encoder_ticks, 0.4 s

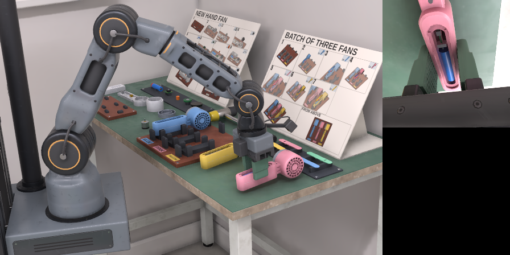R joints 12 21 107 3 48 -34, 499 -83 47, 8 3 -100, 35 -94 0, 26. Torso joints 366. Base. Camera 157 -1458 688, 13 93 -35, 99 -16 -6
2181,2282,3265,2084,2598,1660,26,366,0,0,2048

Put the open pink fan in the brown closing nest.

2113,2183,3278,2068,2692,1741,0,366,0,0,2048
